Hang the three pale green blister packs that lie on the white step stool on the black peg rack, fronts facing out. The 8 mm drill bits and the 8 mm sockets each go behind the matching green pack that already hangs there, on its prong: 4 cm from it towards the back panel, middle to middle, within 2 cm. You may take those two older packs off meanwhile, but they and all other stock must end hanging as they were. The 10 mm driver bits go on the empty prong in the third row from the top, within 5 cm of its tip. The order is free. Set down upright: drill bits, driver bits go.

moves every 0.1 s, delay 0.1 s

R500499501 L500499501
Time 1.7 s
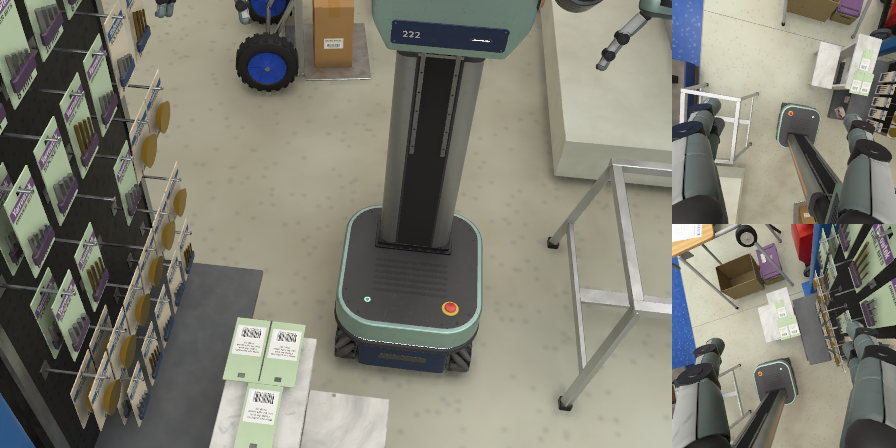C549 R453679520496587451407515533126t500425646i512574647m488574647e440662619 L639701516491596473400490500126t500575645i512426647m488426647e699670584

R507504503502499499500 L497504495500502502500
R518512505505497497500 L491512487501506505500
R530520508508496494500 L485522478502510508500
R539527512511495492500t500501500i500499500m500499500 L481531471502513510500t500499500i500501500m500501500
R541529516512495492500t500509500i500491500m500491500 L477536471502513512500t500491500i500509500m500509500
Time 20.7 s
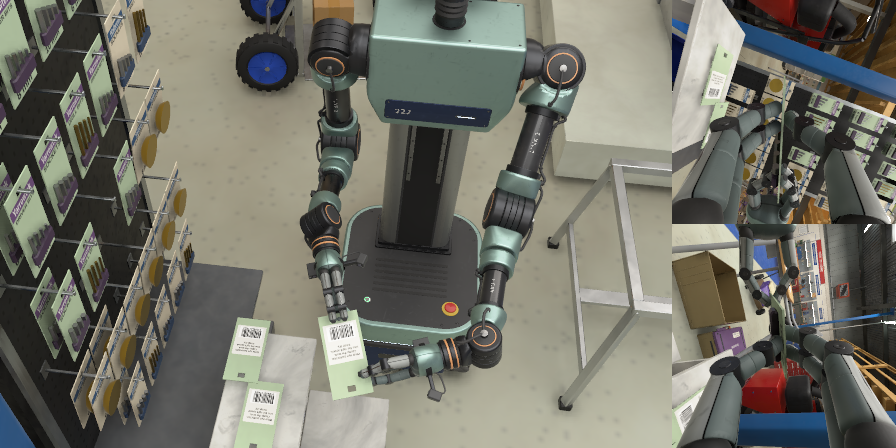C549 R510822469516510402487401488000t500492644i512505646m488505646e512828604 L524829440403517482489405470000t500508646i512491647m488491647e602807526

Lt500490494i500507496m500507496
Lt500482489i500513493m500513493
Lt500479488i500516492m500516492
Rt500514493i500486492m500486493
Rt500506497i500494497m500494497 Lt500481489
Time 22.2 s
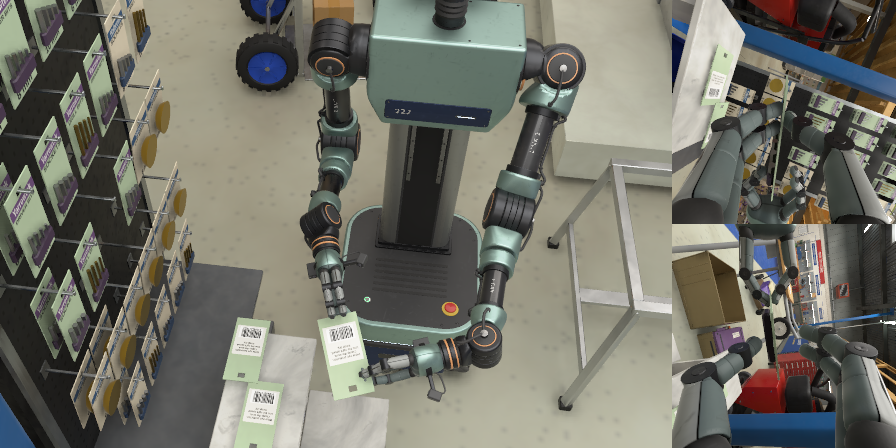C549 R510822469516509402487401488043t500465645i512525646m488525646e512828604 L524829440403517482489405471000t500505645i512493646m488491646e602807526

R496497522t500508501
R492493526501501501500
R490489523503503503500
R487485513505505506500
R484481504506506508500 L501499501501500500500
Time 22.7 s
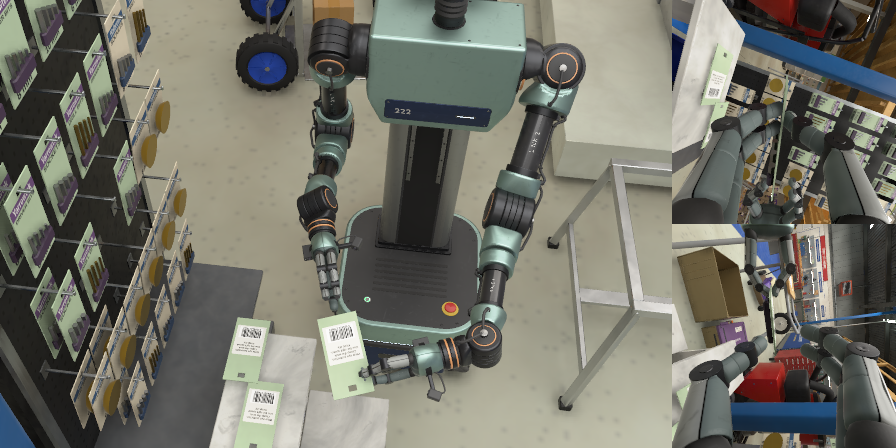C549 R505818479512514402491402485035t500473646i512525646m488526646e507826613 L524829440403517482489405471000t500505645i512493646m488491646e602807526

R481477498508508510500 L500499500504499501500
R478475496509510511500t500498500i500503500m500503500 L499498500508499502500
R476473496510511512500t500489500i500511500m500511500 L499496501513498504500
R477473496510511512500t500481500i500519500m500519500 L499495501516497505500
R477472496510511512500t500482500i500518500m500518500 L499495501518497506500
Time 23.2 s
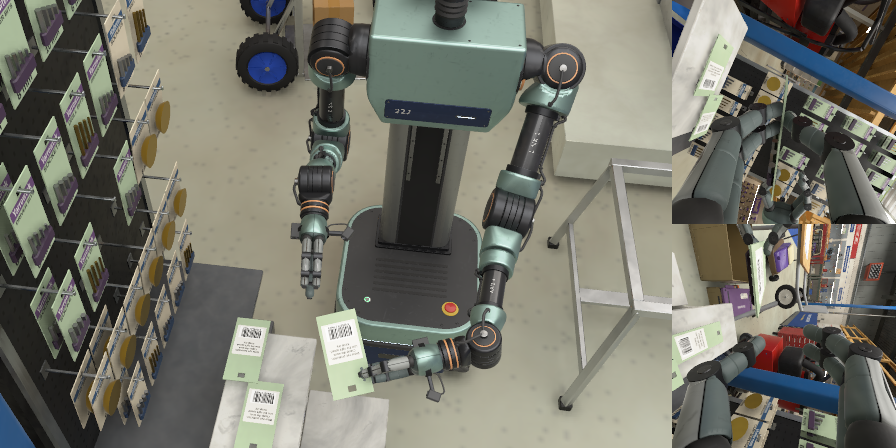C549 R493805477491531405507405469052t500465646i512534647m488534647e507829600 L523828440403515482495411454000t500505645i512493646m488491646e601807526

R477474497510511512500 L499495500518497506500i500514494m500517492
R477473497511511512500i500506500 L499496500518497506500
R477473496511511512500 L498495500518498506500
R477473496510511512500t500499500 L498495500518498506500
R477474496510511512500 L499496500518498505500
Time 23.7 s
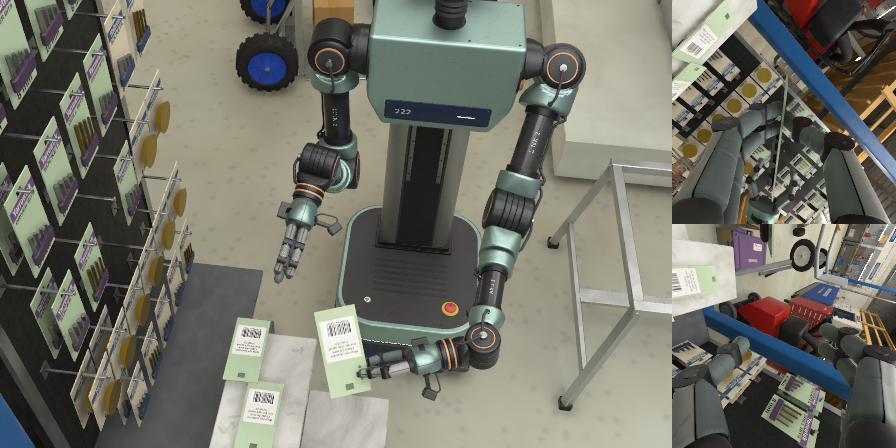C549 R480792475465543417518416449076t500453646i512546647m488546647e512827574 L522826439402511482506431427000t500505645i512493646m488491646e601806525

R477473496510511512500 L499496501518498506500
R477474496510511511500 L499495500518498506500
R476473495510511512500 L499495500518498506500
R477474495510511512500 L499495501518498505500
R477474496510511512500 L499496501518498505500
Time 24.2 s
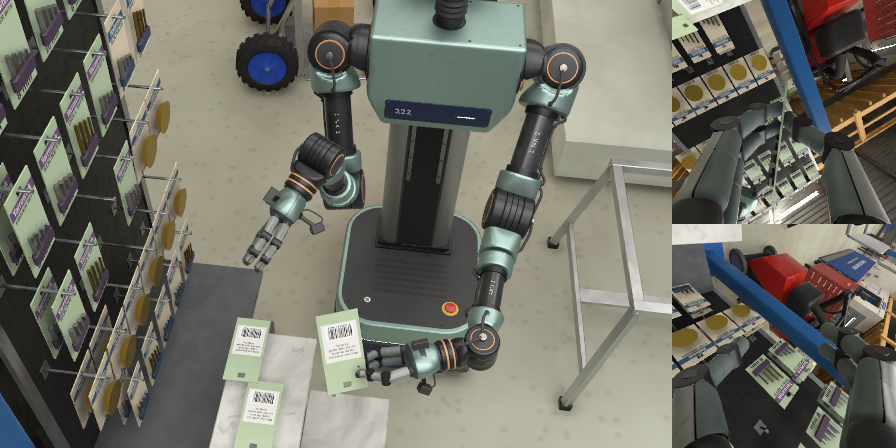C549 R466779472440547435523432430076t500453646i512546647m488546647e513818552 L522825439402507481514461409000t500505645i512493646m488491646e601806525

R477474496510511512500 L499496500518499506500
R476474496510511512500 L498496500518499506500
R477475496510510512500 L499496500518499506500
R476474496510510512500 L499496501518499506500
R477474496510510512500 L499495501518499505500
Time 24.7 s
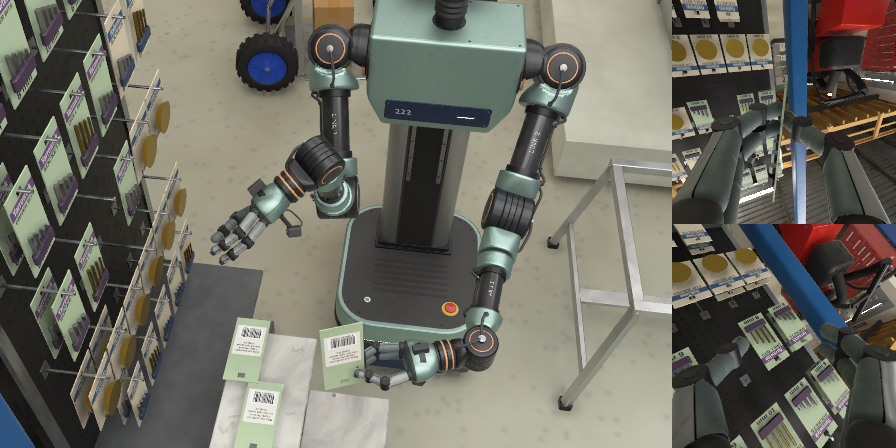C549 R454767471422543455521450416076t500453646i512546647m488546647e510810540 L521823438402504481519491402000t500505645i512492646m488492646e601805525

R476474496510511512500 L499495501518499505500
R477475496510511512500 L499496500517499506500
R477475495510510512500 L499496500518499506500
R476475495510510512500 L499495501518500506500
R476475496509510512500 L499495501517500506500
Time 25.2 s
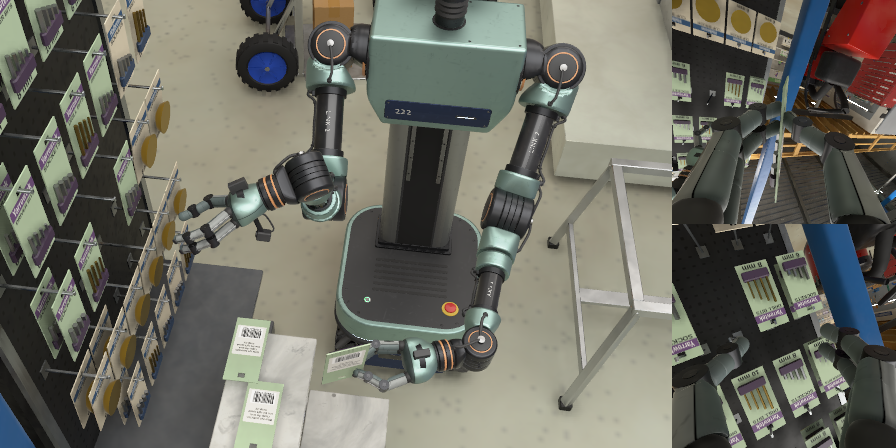C549 R441753468407531479512471405076t500453646i512546647m488546647e503799529 L520822438402501480519526406000t500505645i512492646m488492646e600805524

R476475496509510512500 L500496500518500506500
R476475496510510512500 L500495500518500506500
R476475496510510512500 L500495500518500506500t500482490i500515493
R477476496509510512500 L499496500517500506500
R478477497509509511500 L499496500517500506500
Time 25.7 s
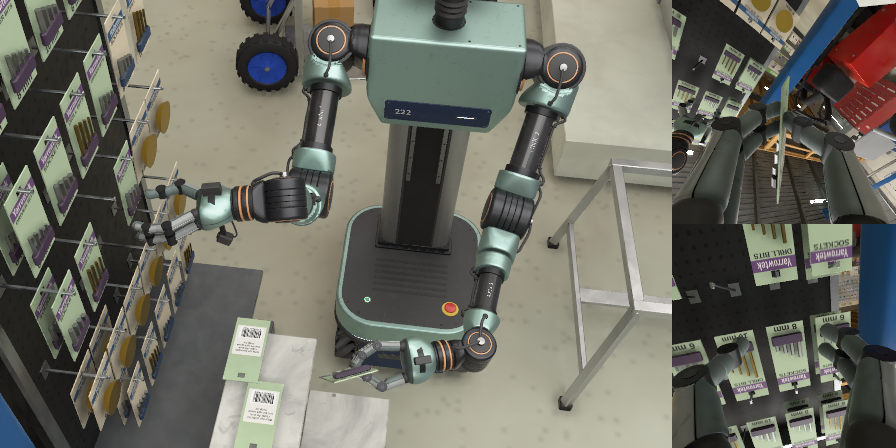C549 R426739466401509504495491400076t500453646i512546647m488546647e493787522 L519820437402496479514560421000t500505645i512492646m488492646e600804524

R481480497508508509500 L500496501518500506500
R486484498506506507500 L500496501518500505500
R492490500503503505500 L500496501514500505500
L500496501510500504500
L501497501506501502500
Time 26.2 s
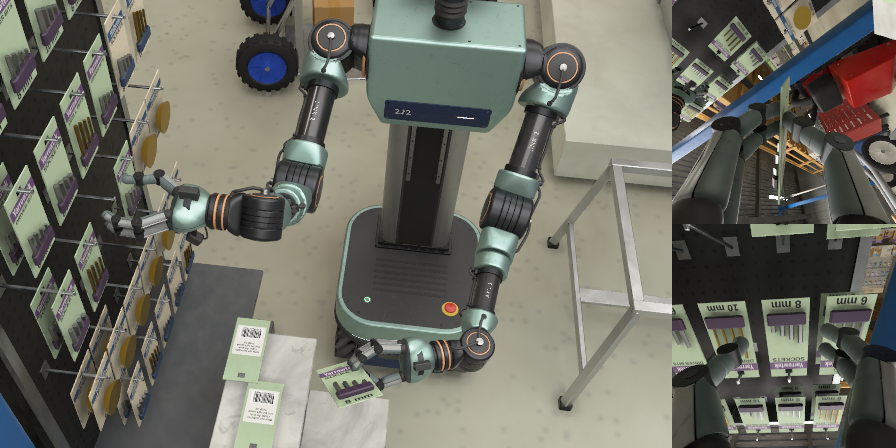C549 R419732465401497513487500401076t500453646i512546647m488546647e489781520 L519819437403493478508581442000t500505645i512492646m488492646e599804524

hold
hold
hold
hold
hold
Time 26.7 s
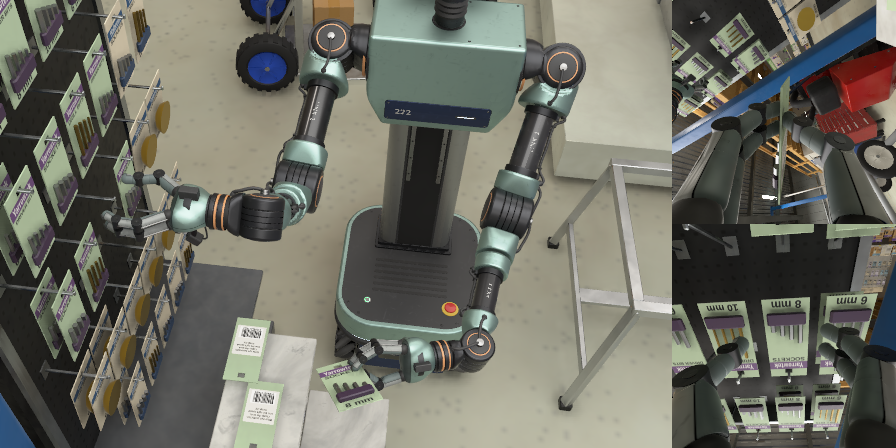C549 R419732465401497513487500401076t500453646i512546647m488546647e489781520 L519818437403493479507582444000t500505645i512492646m488492646e600804523

R502498502
hold
Li500516492
hold
hold
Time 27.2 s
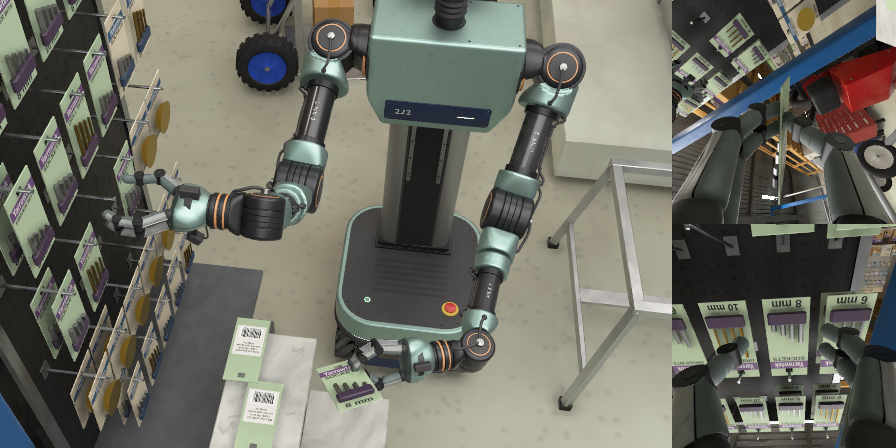C549 R420732465401498513487500401076t500453646i512546647m488546647e489781520 L519819437403493479507582443000t500505645i512492646m488492646e600804523

R491499502
R480498502
R471498503
R469498503
R472498503
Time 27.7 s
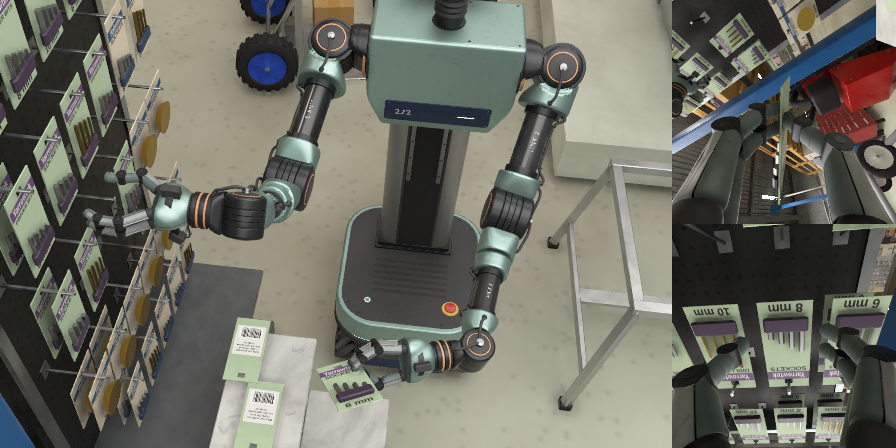C549 R408732465401497513487500401076t500453646i512546647m488546647e482779521 L519819437403493479507582443000t500505645i512492646m488492646e600804523

R477498503
R482497504
R486498504
R492498502
hold
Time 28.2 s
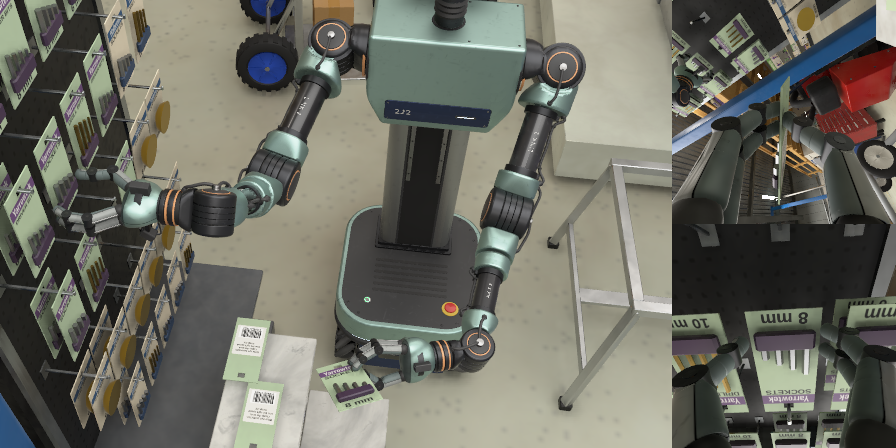C549 R399732466401498513487500401076t500453646i512546647m488546647e476777523 L519819437403493479507582443000t500505645i512492646m488492646e600804523

hold
Rt500504500i500496500m500496500
Rt500505500i500495500m500495500
hold
Rt500504500i500495500m500495500
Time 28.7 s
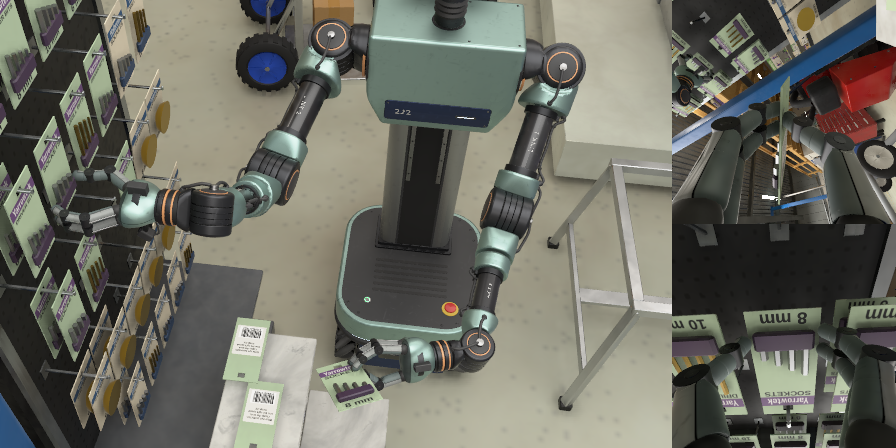C549 R399732466401498513487500401070t500456646i512543647m488543647e476777523 L519819437403493479507582443000t500505645i512492646m488492646e600804523

Rt500504500i500495500m500495500
Rt500504500i500495500m500495500
Rt500501500i500499500m500499500
Rt500505500i500497500m500497500
Rt500509498i500494499m500494499
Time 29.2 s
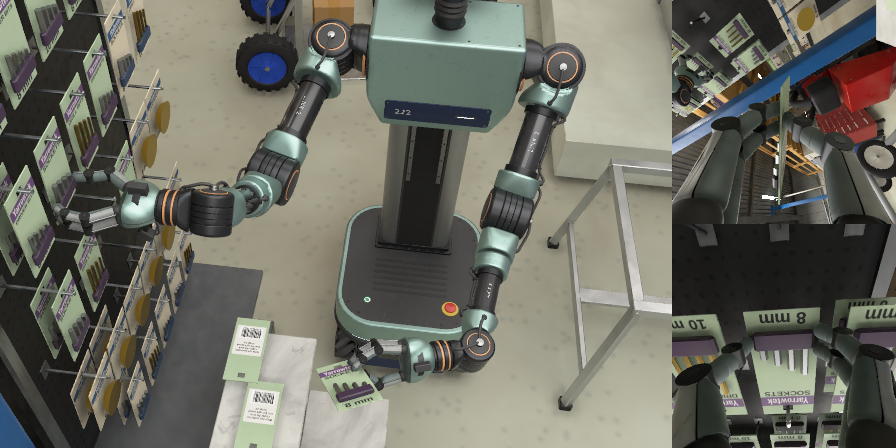C549 R399732466401497513487500401065t500458646i512540647m488540647e476777523 L519819437403493479507582443000t500505645i512492646m488492646e600804523

Rt500512498i500492499m500492499
Ri500491499m500491499
Rt500512499i500490499m500490499
R501498502
R501495502
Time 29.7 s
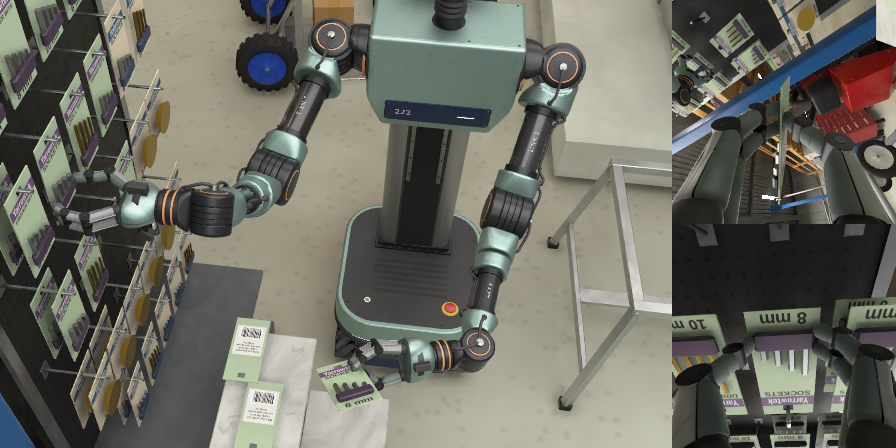C549 R399732466401498513487500401062t500460645i512539647m488539646e476777523 L519819437403493479507582443000t500505645i512492646m488492646e600804523

R501493502
hold
R502496501 Lt500483491i500517491
hold
hold
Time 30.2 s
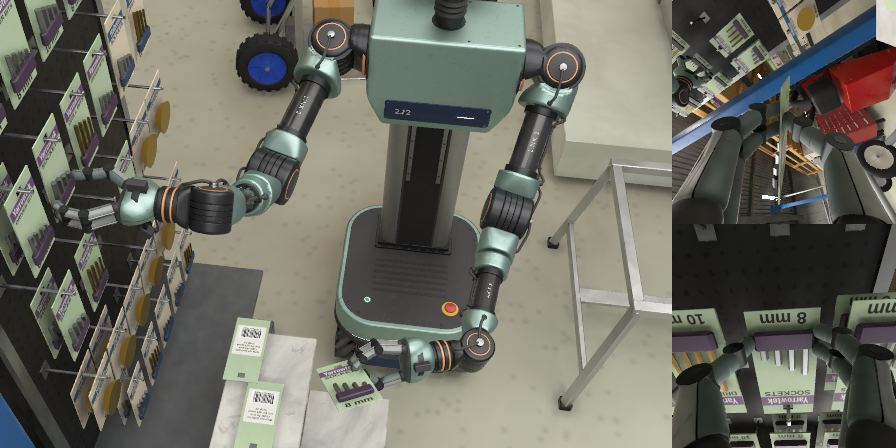C549 R399730466401498513487500401062t500460646i512539647m488539647e476776522 L519819437403493479507582443000t500506645i512492646m488492646e600804523

R503498501
R506498501
R510498501
R512498500
R513498500
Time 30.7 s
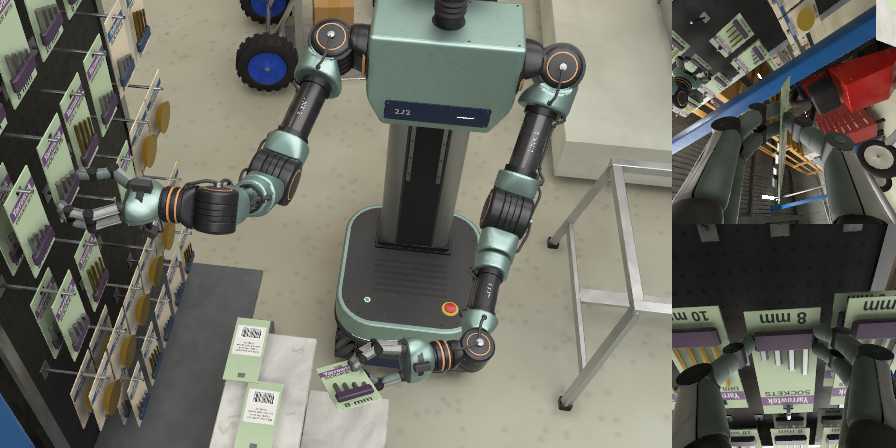C549 R401730466401498513487500401062t500460646i512539647m488539647e477776522 L519819437403493479507582443000t500506645i512492646m488493646e600804523

R513498500
R512498500
R513498500
R519499499
R524500499
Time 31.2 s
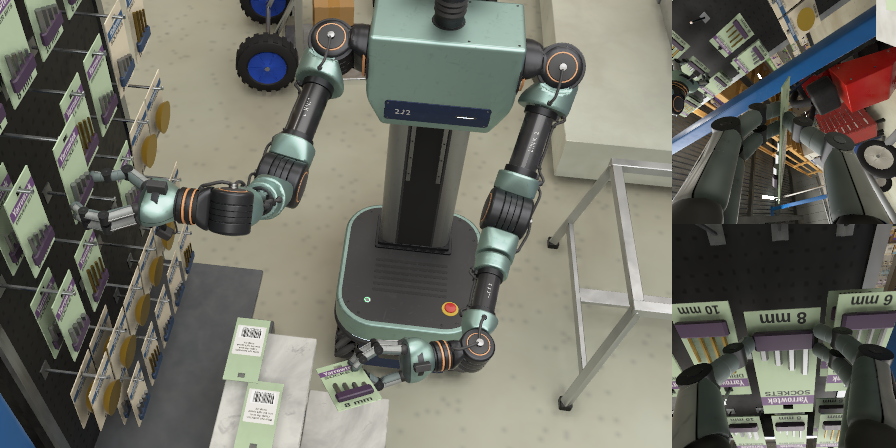C549 R408730465401498513487499401062t500460646i512539647m488539647e481777521 L519819437403493479507582443000t500506645i512492646m488493646e600804523

R522508503
R514518509500500500500
R506532515
R501543520
R499547522500500499500
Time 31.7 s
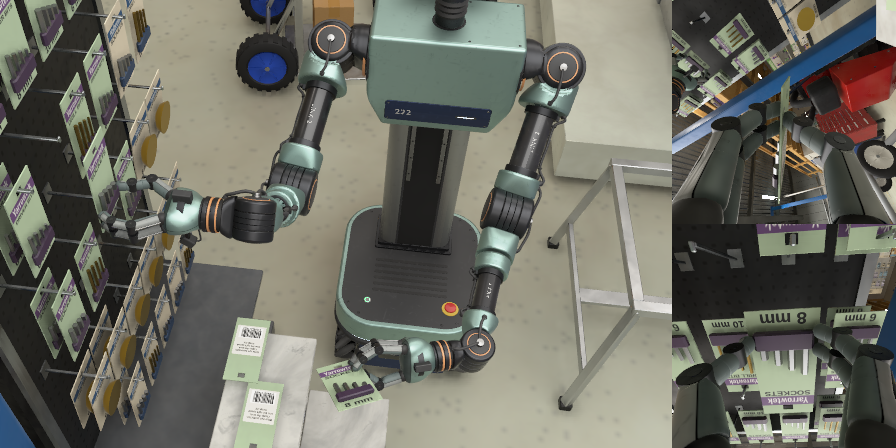C549 R415741469401498512488500401062t500460646i512539647m488539647e486787524 L519819437403493479507582443000t500506645i512492646m488493646e600804523

R500548523
R500548523
R500549523
R500548523500500499500
R500549523
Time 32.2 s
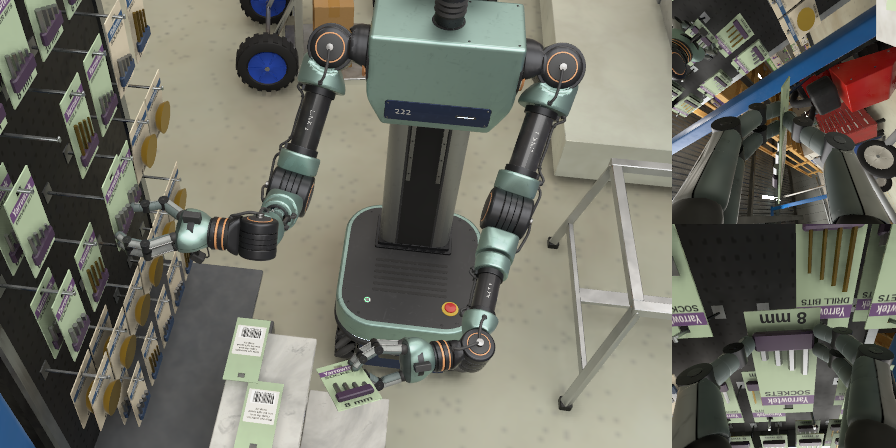C549 R415768481401499512488500401062t500460646i512539647m488539647e484806540 L519819437403493479507582443000t500506645i512492646m488493646e600804523

R499547522
R499545521500501499500
R500536518
R501526514
R501513507
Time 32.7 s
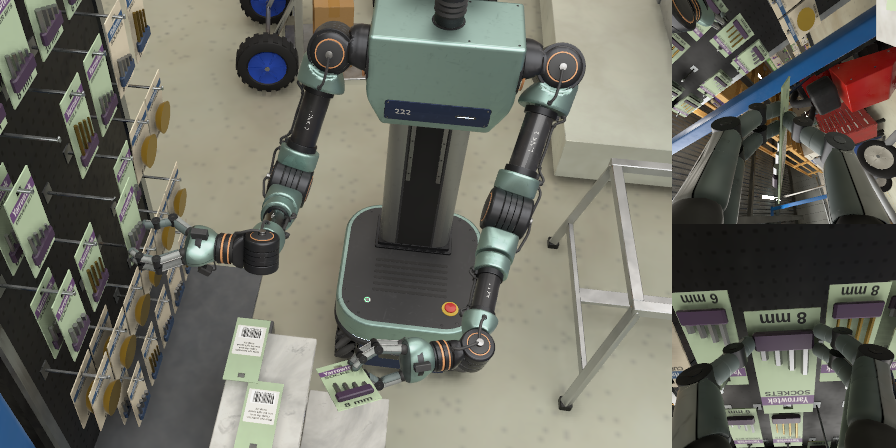C549 R414792491401500512488500401062t500460646i512539647m488539647e483818559 L519818437403493479507582443000t500506645i512492646m488493646e600804523

R501504503
hold
R501498501
hold
hold
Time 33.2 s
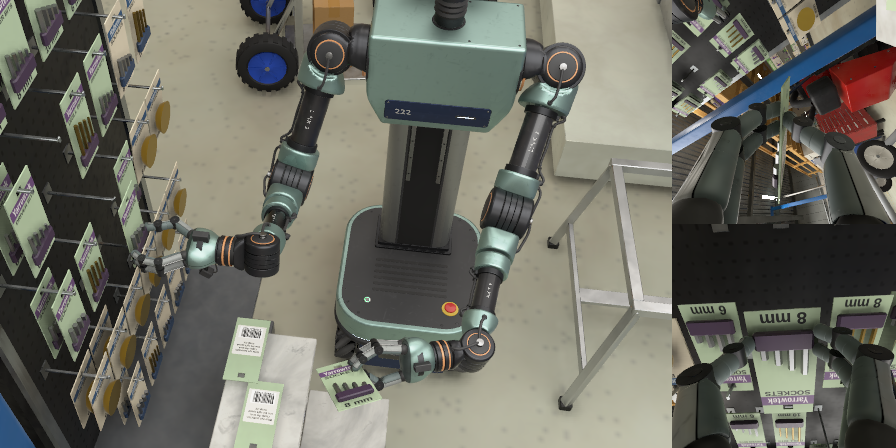C549 R414793492401500512488500401062t500460646i512539647m488539647e483819560 L519818437403493479507582443000t500506645i512492646m488493646e600804523

R500498500
hold
R501498500
hold
hold
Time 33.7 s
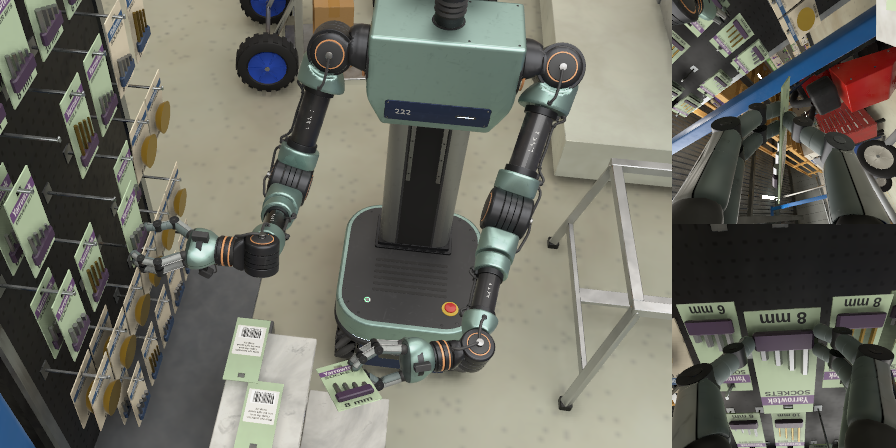C549 R414793492401500512488500401062t500460646i512539647m488539647e483818559 L519818437403493479507582443000t500506645i512492646m488493646e600804523

hold
R498498501
R496497502
R493497502
R490498502
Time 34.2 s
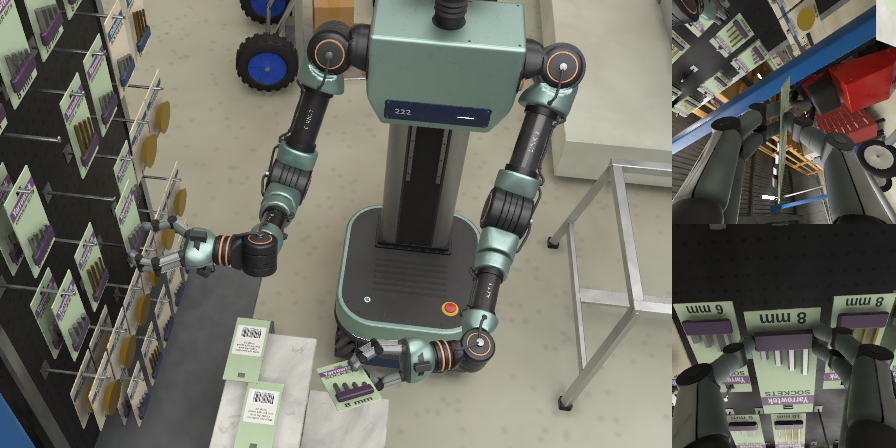C549 R412793492401500512488501401062t500460646i512539647m488539647e481818559 L519819437403493479507582443000t500506645i512492646m488493646e600804523

R489498502499500500500
R489498503
R489498503
R490498503
R494498502
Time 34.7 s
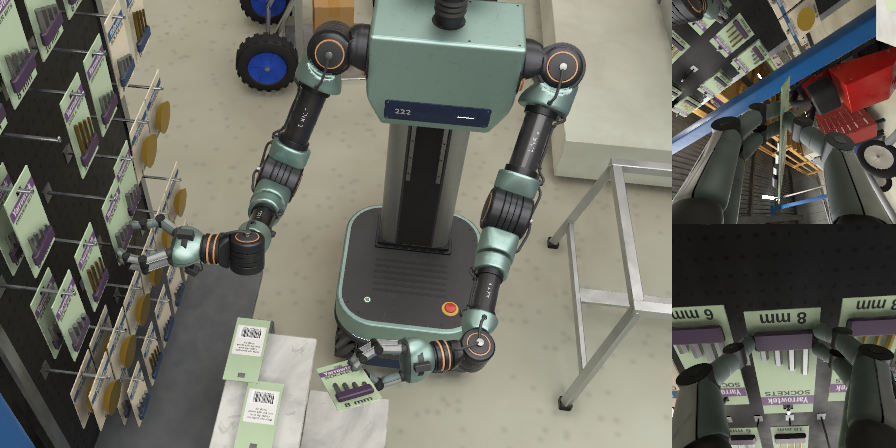C549 R406793493401500512487500401062t500460646i512539647m488539647e475816561 L519819437403493479507582443000t500506645i512492646m488493646e600804523

hold
hold
hold
hold
R500500501
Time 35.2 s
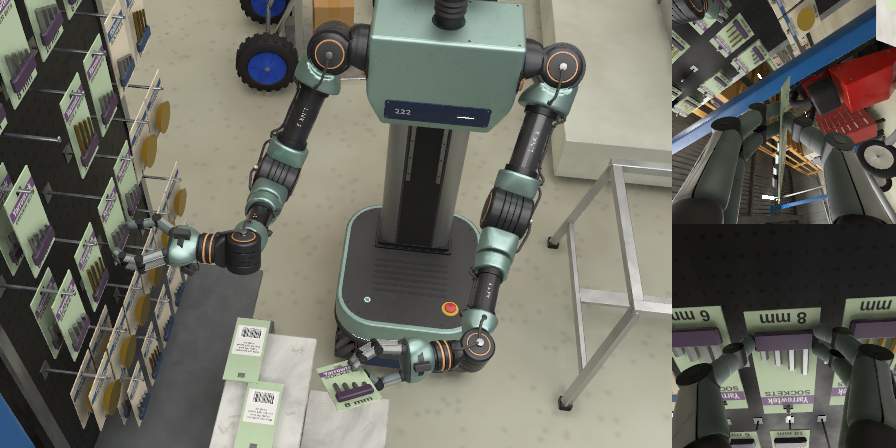C549 R405793493401501512488500401062t500460646i512539647m488539647e475816561 L519819437403493479507582443000t500506645i512492646m488493646e600804523

R498501501
R497502501
R497502501t500509499i500493499m500493499
Rt500503500i500498500m500498500
Rt500499500i500501500m500501500
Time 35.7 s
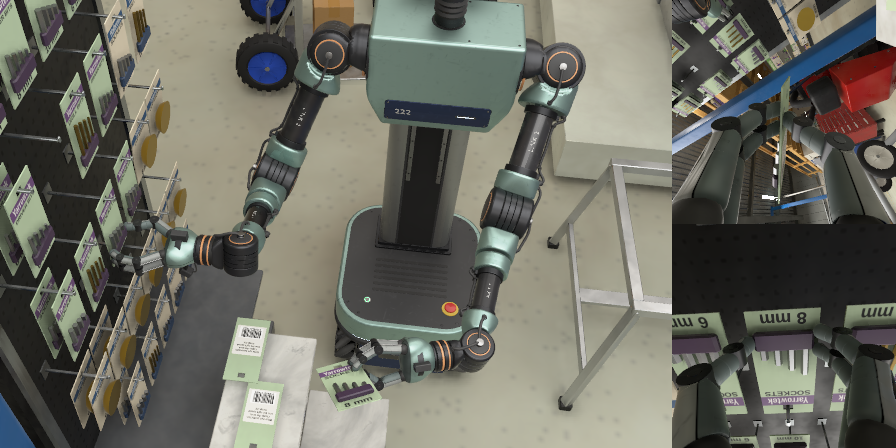C549 R403794493401500512488500401062t500460646i512539647m488539646e474816561 L519819437403493479507582443000t500506645i512492646m488493646e600804523

R501499501501500500500t500498500i500502500m500502500
Rt500497500i500503500m500503500
hold
Rt500496500i500504500m500504500
Rt500496500i500505500m500505500
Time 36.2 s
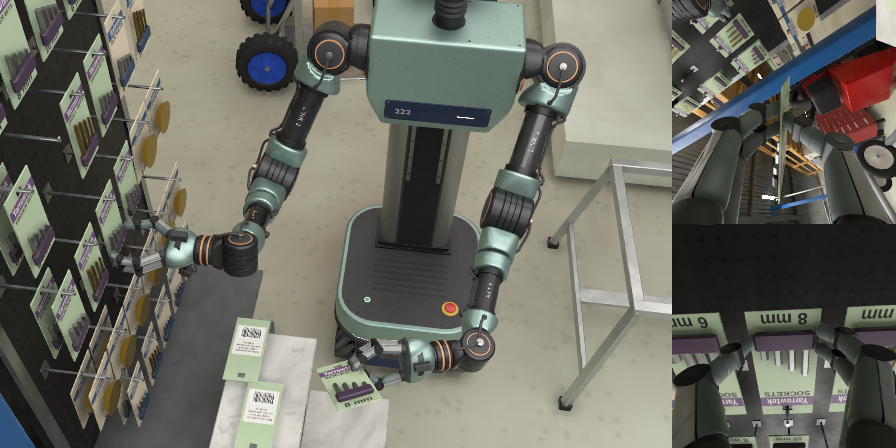C549 R403794493401500512488501401069t500456646i512542647m488542647e474816561 L519819437403493479507582443000t500506645i512492646m488493646e600804523

Ri500504500m500504500
hold
hold
hold
R515498499
